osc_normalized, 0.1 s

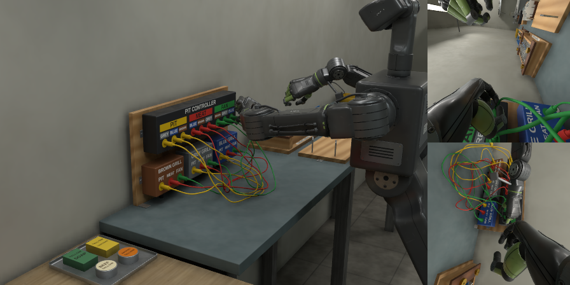R 466 -339 253, 57 -41 -71, 59 81 0, 9, tips 17 30 107, 18 64 108, 6 43 74, -10 40 66, -21 39 59. L 641 -221 200, 74 -28 -61, 1 91 -41, 0, tips 20 -36 104, 19 -53 105, 7 -45 63, -10 -41 57, -22 -41 52. Base. Camera -276 1438 653, 50 -82 -28, -85 -53 0

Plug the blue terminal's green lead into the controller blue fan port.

[0.008, -0.001, -0.003, 0.000, 0.000, 0.000, 0.82, 0.000, 0.000, 0.000, 0.000, 0.000, 0.000, 0.000, 0.000, 0.000, 0.000, 0.000, 0.000, 0.000, 0.000, 0.000, -0.043, 0.000, -0.004, 0.000, 0.000, 0.000, 1.00, 0.000, 0.031, 0.013, -0.006, -0.044, 0.013, 0.000, 0.002, 0.032, 0.000, 0.004, 0.011, 0.002, 0.008, 0.015, 0.002, -0.001, 0.001]
